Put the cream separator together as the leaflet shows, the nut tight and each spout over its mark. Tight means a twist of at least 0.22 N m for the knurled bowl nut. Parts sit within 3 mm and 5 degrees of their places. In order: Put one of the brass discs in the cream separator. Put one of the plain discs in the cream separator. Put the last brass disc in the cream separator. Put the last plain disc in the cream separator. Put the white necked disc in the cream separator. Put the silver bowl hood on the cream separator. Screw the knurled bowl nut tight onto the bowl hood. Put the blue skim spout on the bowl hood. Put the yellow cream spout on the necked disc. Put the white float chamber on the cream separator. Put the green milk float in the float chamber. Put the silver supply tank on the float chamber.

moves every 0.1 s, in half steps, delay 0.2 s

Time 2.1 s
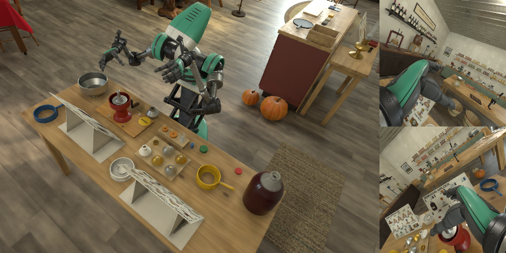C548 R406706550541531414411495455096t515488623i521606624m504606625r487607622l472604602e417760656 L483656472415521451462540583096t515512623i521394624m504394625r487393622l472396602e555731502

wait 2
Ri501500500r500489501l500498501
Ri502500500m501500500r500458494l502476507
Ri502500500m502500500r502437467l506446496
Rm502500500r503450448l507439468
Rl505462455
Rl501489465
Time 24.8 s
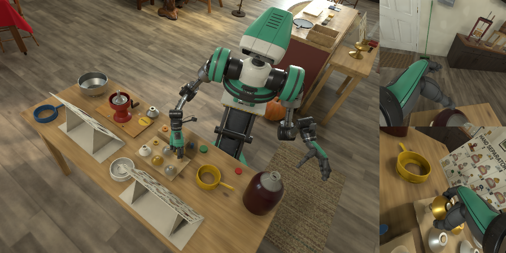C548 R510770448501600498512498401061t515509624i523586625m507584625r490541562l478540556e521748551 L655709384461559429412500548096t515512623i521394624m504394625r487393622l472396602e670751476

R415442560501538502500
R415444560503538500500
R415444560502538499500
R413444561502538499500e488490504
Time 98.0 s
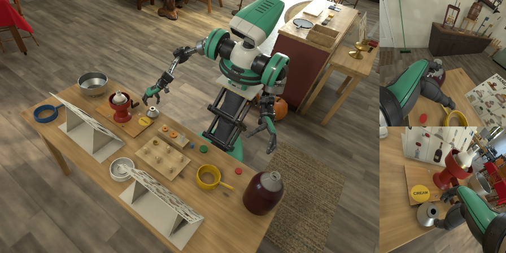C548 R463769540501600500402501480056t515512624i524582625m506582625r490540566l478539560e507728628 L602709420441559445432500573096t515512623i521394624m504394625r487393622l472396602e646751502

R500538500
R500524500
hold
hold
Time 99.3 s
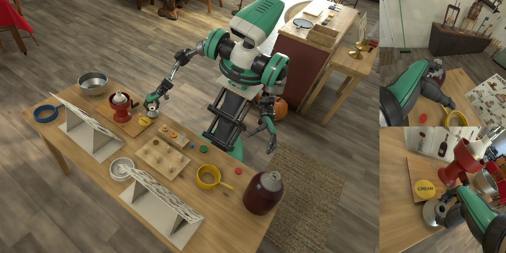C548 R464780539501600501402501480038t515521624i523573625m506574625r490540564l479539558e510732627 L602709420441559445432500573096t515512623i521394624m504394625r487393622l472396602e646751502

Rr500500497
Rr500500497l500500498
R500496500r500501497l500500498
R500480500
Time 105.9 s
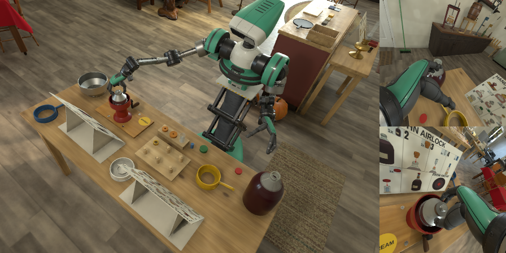C548 R414739528500600504402501480052t515513624i524581625m506580625r490541560l478540554e492713593 L602709420441559445432500573096t515512623i521394624m504394625r487393622l472396602e646751503

R503456498t500501500r500499505l500500504
R518458480500496500500t500506500i500498500m500498500r500500504l500501502e494484492
R536478458500490500500t500501500l501500501
R554508441500484500500t500504500i500498500
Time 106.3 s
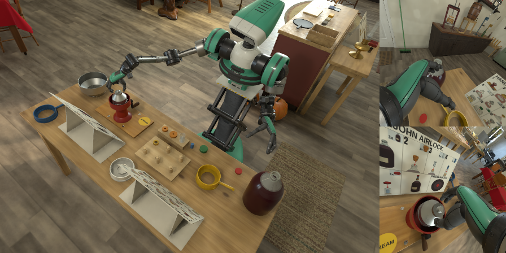C548 R415733527500600504402501480052t515513624i523581625m507581625r490539565l478539559e492712593 L602709420441559445432500573096t515512623i521394624m504394625r487393622l472396602e646751503

R564534431500480500500t500498500i501500500
R569552432500480500500
R572554435500482500500
R573556437499482498500
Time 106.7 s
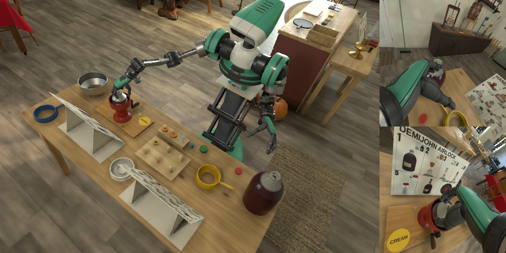C548 R426736515499600504405501469048t515516624i524579625m506579625r490540566l479539559e493713590 L602709420441559445432500573096t515512623i521394624m504394625r487393622l472396602e646751502

R572556440499482498500i499500500
R571556441497482500500
R574558441497482500500
R574558441499482498500e519524485
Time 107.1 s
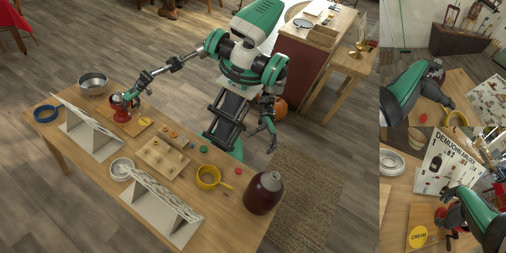C548 R440747502499600503410501457050t515514624i524579625m506579625r490540566l479539559e497720587 L602709420441559445432500573096t515512623i521394624m504394625r487393622l472396602e646751502

R574558441499482498500
R572558442497484500500
R573558444497484500500
R571556445497484500500
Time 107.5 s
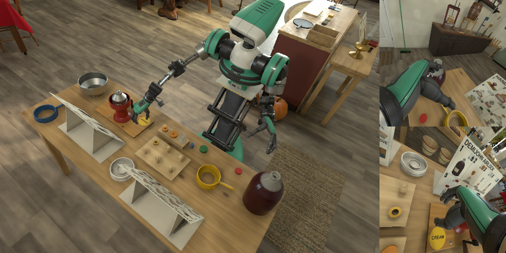C548 R455759490500600502416501446050t515514624i523579625m506579625r490540566l479539559e501726583 L602709420441559445432500573096t515512623i521394624m504394625r487393622l472396602e646751502

R568554447499484498500
R555544457499486498500
R539530468497490500500
R520516483
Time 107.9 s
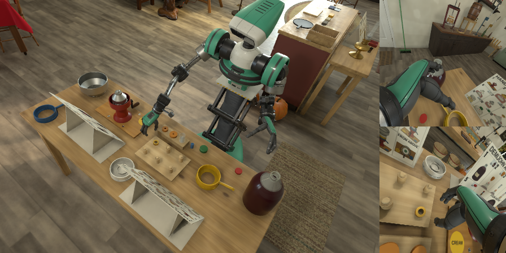C548 R469771479500600501422501437050t515514624i523579625m506579625r490540566l479539559e507731578 L602709420441559445432500573096t515512623i521394624m504394625r487393622l472396602e646751502

hold
hold
hold
R500500500
hold
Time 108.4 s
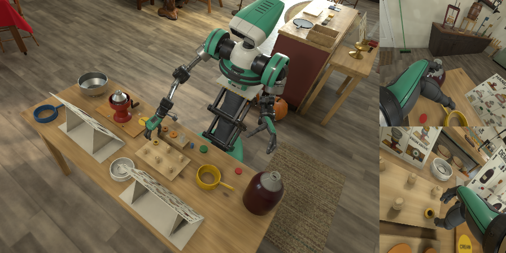C548 R473774475500600500424500435050t515514624i523579625m506579625r490540566l479539559e509732575 L602709420441559445432500573096t515512623i521394624m504394625r487393622l472396602e646751502

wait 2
R506520498500498500500
R512542496
R513556498503500500500
R510554498
R506548498
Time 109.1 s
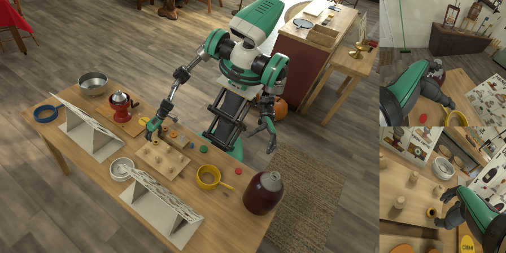C548 R474778475500600500425500434050t515514624i523579625m506579625r490540566l479539559e510733575 L602709420441559445432500573096t515512623i521394624m504394625r487393622l472396602e646751502

R503542500
R500524503
hold
R501504502m500501500
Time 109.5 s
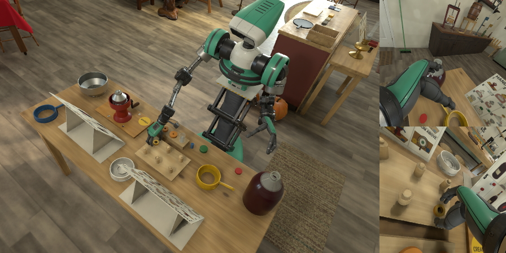C548 R475788475500600501425501434050t515514624i523579625m506579625r490540566l479539559e513735574 L602709420441559445432500573096t515512623i521394624m504394625r487393622l472396602e646751502

Rt500503500i501498500m500498500
Rt500508500i500492500m500492500
Rt500512500i500488500m500489500
Rt500512500i500489500m500490500
Rt500504499i500499500m500499500
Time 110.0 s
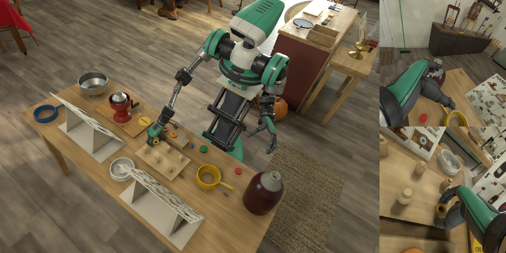C548 R475789475500600501425500434046t515516624i524577625m506576625r490540566l479539559e513735574 L602709420441559445432500573096t515512623i521394624m504394625r487393622l472396602e646751502

Rt501508498i500499499m500498499r500500498l500500498
Rt501512497i499497499m500496498r500500497
Rr500500497l501500497
Rm500495499r500500497
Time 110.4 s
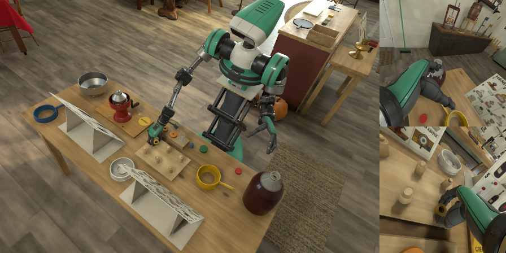C548 R476789475500600501425501434032t515522624i524569625m506569625r490540565l479539559e513735574 L602709420441559445432500573096t515512623i521394624m504394625r487393622l472396602e646751502

Ri500496500r500500497l501501498
Ri500496499r500500497l500500498
Rm499494498r500500497l500500498
hold
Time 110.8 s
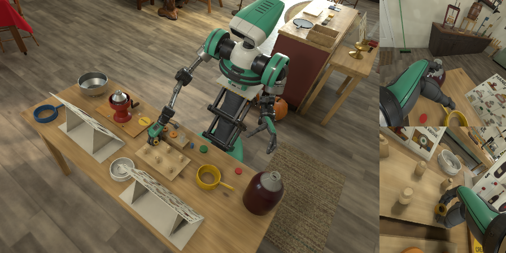C548 R476789475500600501425500434030t515524624i523568625m507569625r490540561l479539556e513736574 L602709420441559445432500573096t515512623i521394624m504394625r487393622l472396602e646751502

R498500501r500501497l500501498
R498482501
R498460501
R492440506r499501499l500501499e479484512
R481432515
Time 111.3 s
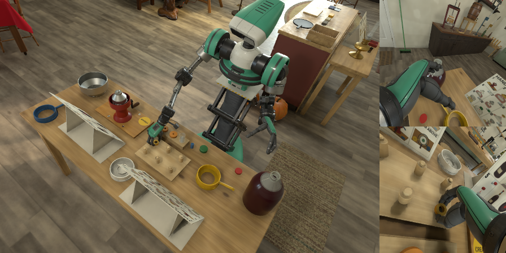C548 R475788475500600501425501434029t515524624i524568625m506569625r490540557l479540553e513735574 L602709420441559445432500573096t515512623i521394624m504394625r487393622l472396602e646751502

R463426528
R450424540r500502499l500501499
R440422547
R438420548
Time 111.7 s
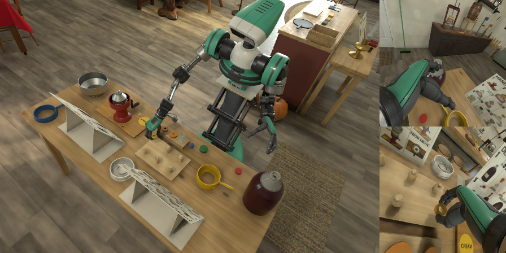C548 R472775478500600501425500434029t515524624i524568625m506569625r490541557l478541552e508732577 L602709420440559445432500573096t515512623i521394624m504394625r487393622l472396602e646751502

R438420548
R438420548
R438422548
R438422548
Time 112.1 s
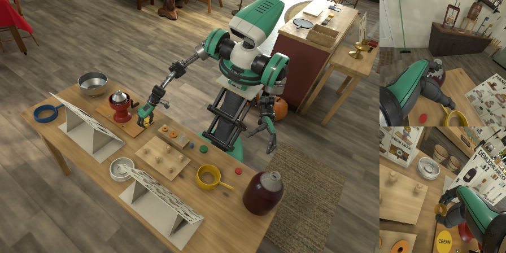C548 R459759488500600501425500434029t515524624i524568625m506569625r490543556l478542551e502727584 L602709420440559445432500573096t515512623i521394624m504394625r487393622l472396602e646751502

R440422550500500500500t499510498
R440422550
R438424551
R436428552
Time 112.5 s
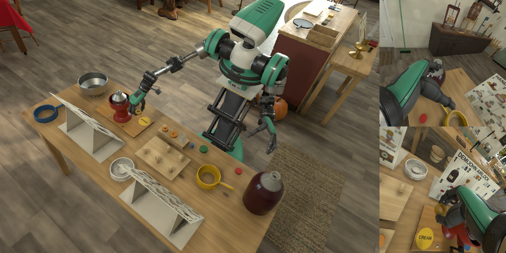C548 R447743497500600501425500434029t515524624i524568625m506569625r490543556l478542551e496721588 L602709420441559445432500573096t515512623i521394624m504394625r487393622l472396602e646751502

R432434557
R430442561e480458521
R427454566
R426466572
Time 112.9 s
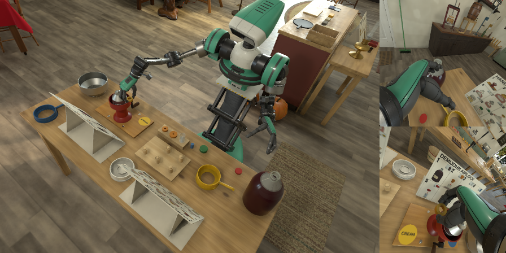C548 R434729508500600501425501434029t514524624i524568625m506569625r490543556l478542551e492713591 L602709420441559445432500573096t515512623i521394624m504394625r487393622l472396602e646751502

R427488573498500501500
R432506570
R447518557
R464520540
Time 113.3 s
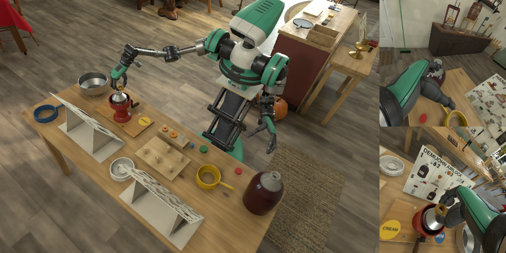C548 R419722522500600500425500434029t514524624i524568625m506569625r490543556l478542551e489706596 L602709420441559445432500573096t515512623i521394624m504394625r487393622l472396602e646751502

R483514521
hold
hold
R500498500t502510498m501495498
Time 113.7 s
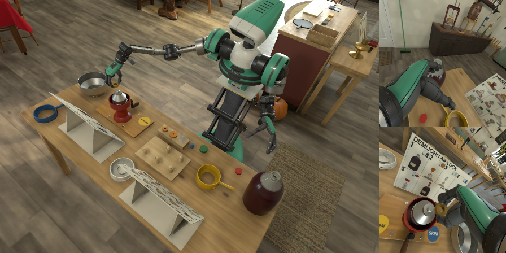C548 R411726531500600500425500434029t514524624i524568625m506569625r490543556l478542551e489706599 L602709420441559445432500573096t515512623i521394624m504394625r487393622l472396602e646751502

hold
R500500500
hold
hold
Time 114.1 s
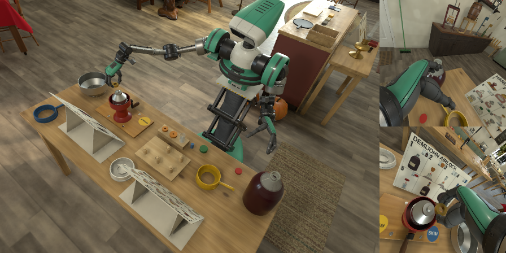C548 R411726532500600500425500434029t515524624i524568625m507569625r490543556l478542551e489706599 L602709420441559445432500573096t515512623i521394624m504394625r487393622l472396602e646751502

hold
R513506491501500504500
R526512482502500510500
R529520479502500513500
R523520484502500510500
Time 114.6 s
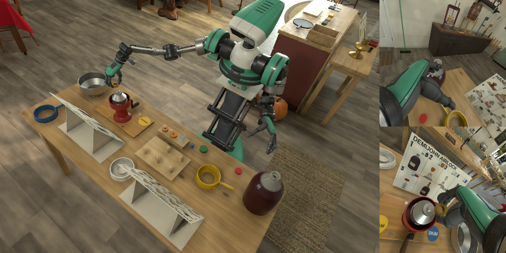C548 R411726531499600500425499434029t515524624i524568625m507569625r490543556l478542551e489706599 L602709420441559445432500573096t515512623i521394624m504394625r487393622l472396602e646751502

R511516492502500506500
R500510497
R496506501
R496506501
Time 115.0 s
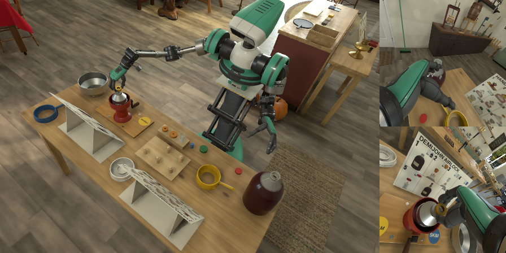C548 R416730528491600502425495434029t515524624i524568625m507569624r490543556l478542551e491711602 L602709420441559445432500573096t515512623i521394624m504394625r487393622l472396602e646751502

R496504501
R496504501499500498500
R497506500499500496500
R497506500499500491500
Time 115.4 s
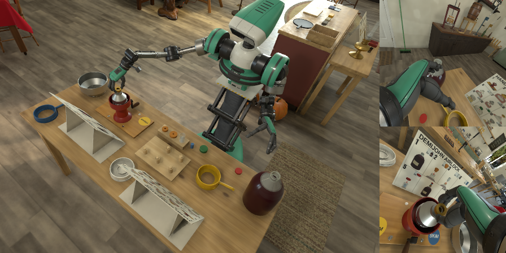C548 R415732528491600502425495434029t515524624i524568625m507569624r490543556l478542551e491711602 L602709420441559445432500573096t515512623i521394624m504394625r487393622l472396602e646751502

R498506501499500488500
R498502501499500488500
R500502500500500493500
hold
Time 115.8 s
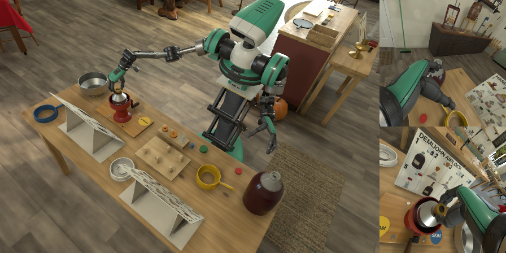C548 R414733528497600501425498434029t515524624i524568625m507569624r490543556l478542551e491710600 L602709420441559445432500573096t515512623i521394624m504394625r487393622l472396602e646751502

hold
R500502500500516500500
R500502500500532500500
R500500500500538500500
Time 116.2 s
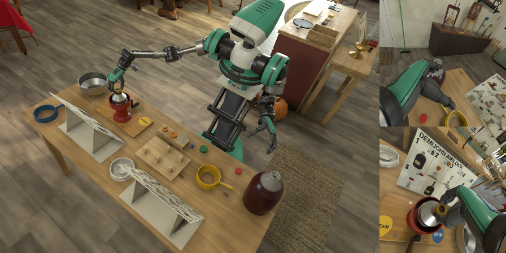C548 R414733528500600501425501434029t515524624i524568625m507569624r490543556l478542551e490710599 L602709420441559445432500573096t515512623i521394624m504394625r487393622l472396602e646751502

R498502501500538500500t501507499m500496499
R498502501500534500500t500502500i500499500m500498500
R494502502500526500500t500499500i500501500m500501500
R471504511500508500500t500499500m500501500
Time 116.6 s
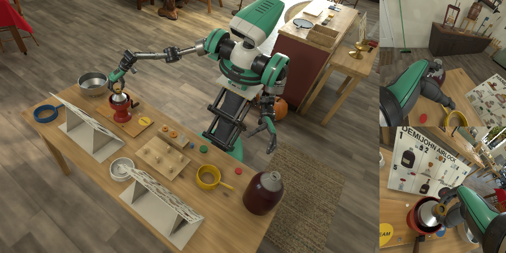C548 R414733528500600501411500454029t514524624i524568625m507569624r490543556l478542551e491711598 L602709420441559445432500573096t515512623i521394624m504394625r487393622l472396602e646751502

R451506517500490500500i500501500
R472504502500482500500
R509502474500478500500t501507499
R526500450501478502500
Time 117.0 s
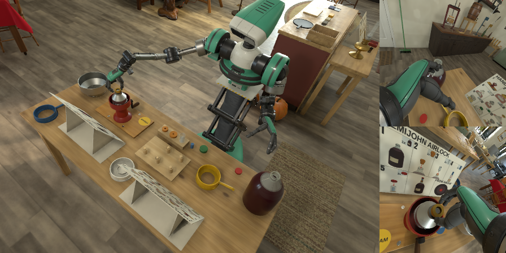C548 R410734530500600501408501461038t513517624i524569625m507570624r490543556l478542551e490709595 L602709420440559445432500573096t515512623i521394624m504394625r487393622l472396602e646751502

R530500442498478501500t507506500
R551500469498480501500t511511500
R569500508498480501500t513517499
R531500541500480500500t504508499i500501500r500499501l500499501
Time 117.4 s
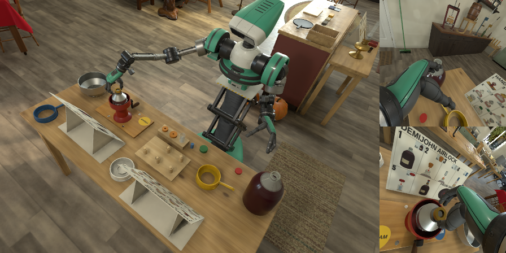C548 R414734523500600501416501446042t510513624i524569625m507570624r490543556l478542551e491710594 L602709421440559445432500573096t515512623i521394624m504394625r487393622l472396602e646751502

R481496553499480498500t499499500i500502500m500501500r500499502l500500503
R454498564502486499500t497496501
R454500564m498492499r500500502l500500501
R449502521500500500500m498490498l500499501
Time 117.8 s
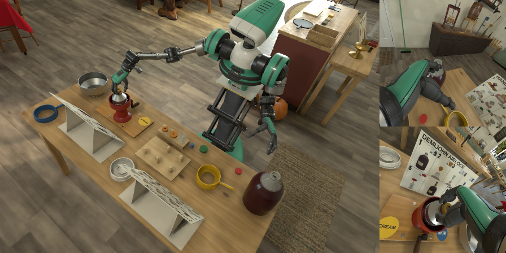C548 R419734527500600501424500436033t517526623i524570625m509578626r490542557l478542552e491712601 L602709420441559445432500573096t515512623i521394624m504394625r487393622l472396602e646751502

R450502467i497489499m499497499r500500502
R485498444500500500500m500501500r500498503l500500502
R524496454i500500501r500499505l501500502
R538498456t502500500l501498503
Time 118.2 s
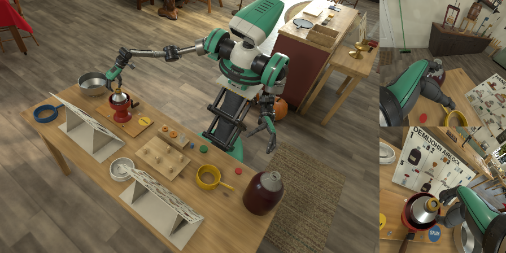C548 R408734531500600500425501434033t515522624i524571625m506570624r490542559l477541554e490708597 L602709421441559445432500573096t515512623i521394624m504394625r487393622l472396602e646751502

R537498452r500500502l501498503
R554498477t512507501r500500501e505518528
R566498515t512514500
R527500542t504507499r500500501
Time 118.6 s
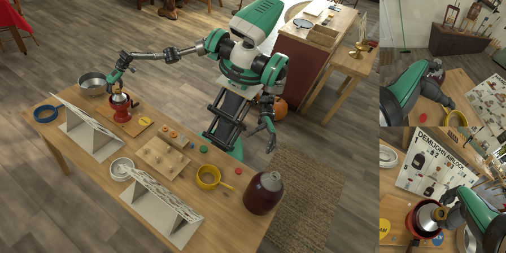C548 R413734524500600501425501434046t507511624i524571626m507571625r490541564l478539557e491709593 L602709421440559445432500574096t515512623i521394624m504394625r487393622l472396602e646751502

R477498550t499501500r500500501l500500501
R452498560m499497500
R451500563m498492499
R449502521t499499500m498490498
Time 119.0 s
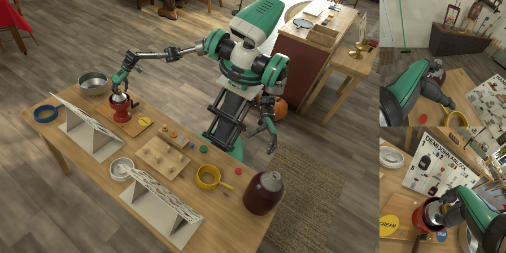C548 R419734527500600501425500433037t518523624i524571626m509579626r490541565l478539558e491712602 L603709420441559445432500573096t515512623i521394624m504394625r487393622l472396602e646751502

R450502467i497490498m499497499
R485498444i499496499m500501500
R524498451i500500499r500500501
R538498456i500501501
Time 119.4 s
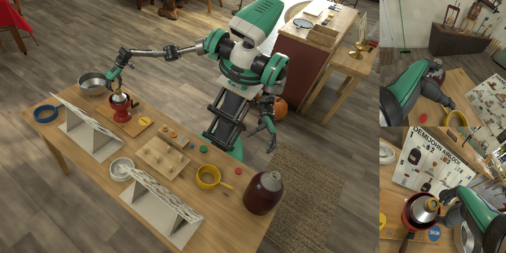C548 R408734532501600501425501434034t516522625i524572626m506570625r490541565l478539559e490708597 L602709421441559445432500573096t515512623i521394624m504394625r487393622l472396602e646751502

R536498453t507503500
R551498479t511509500
R565500516t510514499l501500500
R528500544t503507499
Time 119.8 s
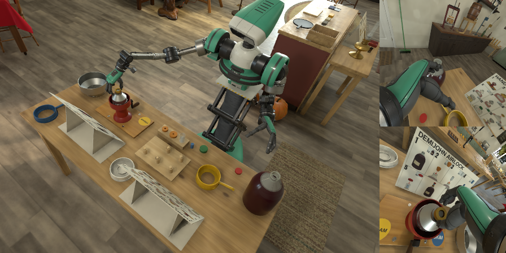C548 R413734524500600501425501434046t509511624i523572626m506572625r490541566l478539559e490709594 L602709421440559445432500574096t515512623i521394624m504394625r487393622l472396602e646751502

R478498549t499501500
R452498560t498498500m499496499
R451500563m498491498
R447500522i499494499m498489498
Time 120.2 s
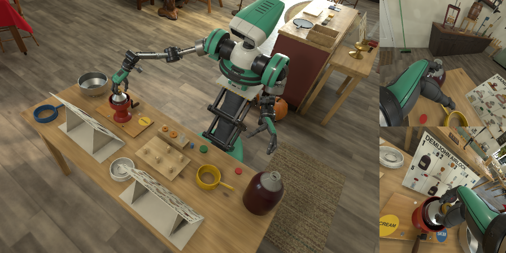C548 R419734527500600501425500433037t517524624i523572626m508580627r490541566l479539559e491712602 L602709420441559445432500573096t515512623i521394624m504394625r487393622l472396602e646751502

R450500467t499500500i498489498m499497499
R486498442i500497499m500501500
R524498451
R537500455
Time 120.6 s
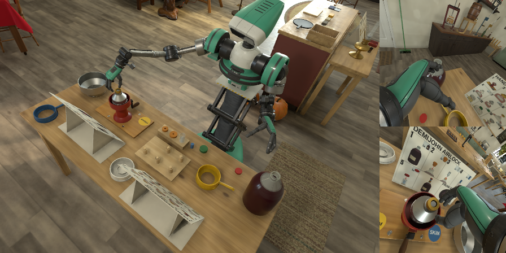C548 R408735532501600501425501434034t516522624i523572625m506570625r490541566l479539559e490708597 L602709421441559445432500573096t515512623i521394624m504394625r487393622l472396602e646751502

R536498453t508502501i500501500
R554498479t512508501
R566500515t512514500e507526573
R527502542t504507499
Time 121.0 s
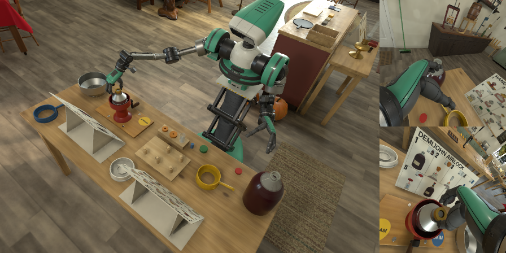C548 R413734524500600501425501434046t507510624i524571625m506572625r490541566l479539559e490709593 L602709421440559445432500574096t515512623i521394624m504394625r487393622l472396602e646751502

R478498545t499501500
R464498535t497499500
Rt497498500m498492498
Rm498490498
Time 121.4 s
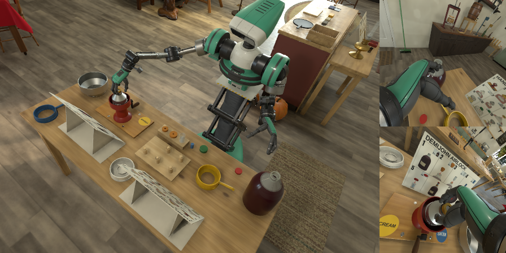C548 R419734527500600501425500433037t518523624i524572625m508579626r490541566l479539559e491712602 L603709420441559445432500573096t515512623i521394624m504394625r487393622l472396602e646751502

Ri499496500m499490498
Ri499495500m499490498
R497500519i499494500m500489498
R483500546i499493499m500488497
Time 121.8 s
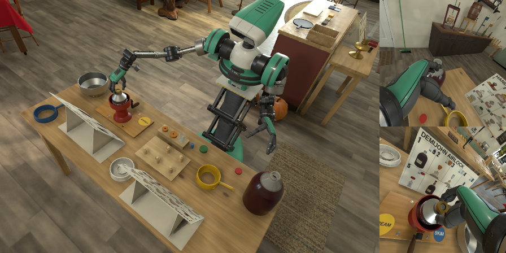C548 R416734529500600501425500434040t515522624i524576626m506577626r490541566l479539559e491711602 L602709420441559445432500573096t515512623i521394624m504394625r487393622l472396602e646751502

R465500541i499491499m500487497
R451502496i498487498m500492498
R461500451i498489498m500504501
R501498446i500499500m501507502
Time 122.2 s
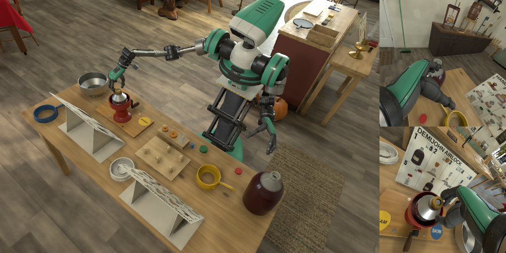C548 R413735534500600501425501434035t515522624i524577626m506566624r490541566l479539559e491710604 L602709420440559445432500573096t515512623i521394624m504394625r487393622l472396602e646751502

R531498457i500504501
R537500455i501505501
R543498460t510505501m500501500
R565498491t513511501
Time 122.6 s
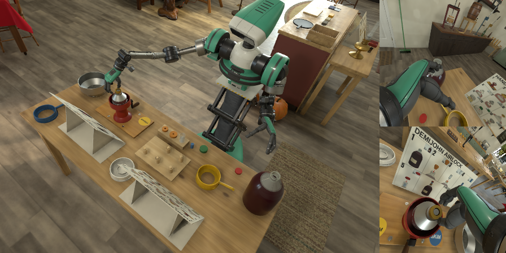C548 R410735527500600502425501434037t507518624i523569625m506571625r490541566l479539559e490708595 L601709420440559445432500574096t515512623i521394624m504394625r487393622l472396602e646751502

R554500528t510514500
R505500545t501503500
R462498554t498499500
R449500567m498495499
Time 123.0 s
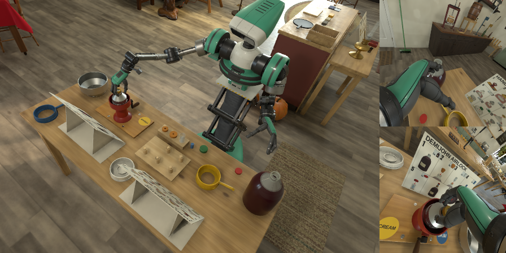C548 R421735524499600501425500434035t518523625i524572625m507572625r490541566l479539559e492712601 L602709419441559445432500573096t515512623i521394624m504394625r487393622l472396602e646751502

R452500550t498498500m498490498
R447502498i498491499m499492498
R461500451i498491499m500499500
R503498444i499498500
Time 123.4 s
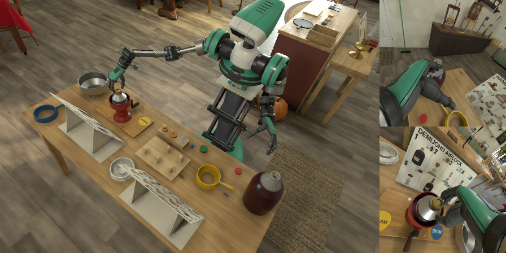C548 R413735534500600501425501434039t516522625i525578626m506572625r490541566l479539559e491710604 L602709420441559445432500573096t515512623i521394624m504394625r487393622l472396602e646751502

R531498457m500502501
R536500453t504502500i500501500m500501500
R541498461t509506500
R563498492t512512500
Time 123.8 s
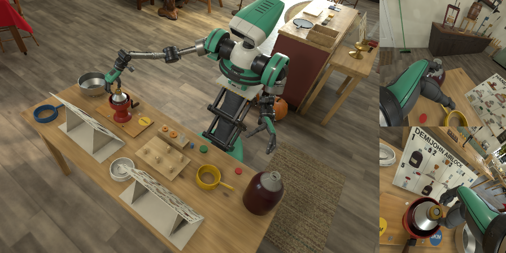C548 R410735527500600502425501434039t507517624i523571625m506571625r490541566l479539559e490708595 L601709420440559445432500574096t515512623i521394624m504394625r487393622l472396602e646751502

R554500528t509514499e505522577
R506500547t502503499
R463498555t498499500
R449500567
